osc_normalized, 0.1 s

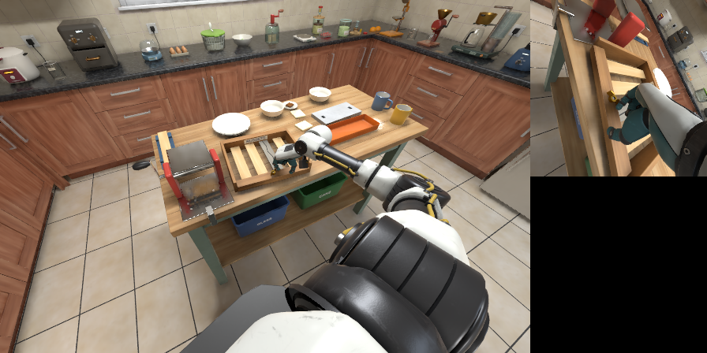R 435 -497 61, 6 -11 -99, 88 47 0, 25, tips 15 18 124, 16 71 125, 6 43 75, -10 40 66, -22 39 60. Base. Head -41 48. Camera 49 -59 656, 51 -44 -74, -66 -75 0

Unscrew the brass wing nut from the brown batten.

[0.025, 0.049, 0.001, 0.000, 0.000, 0.000, 0.47, 0.000, 0.000, 0.000, -0.002, 0.007, 0.005, 0.000, 0.000, 0.000, 0.000, 0.000, 0.000, 0.000, 0.000, 0.000, 0.000, 0.000, -0.001, 0.000, 0.000]
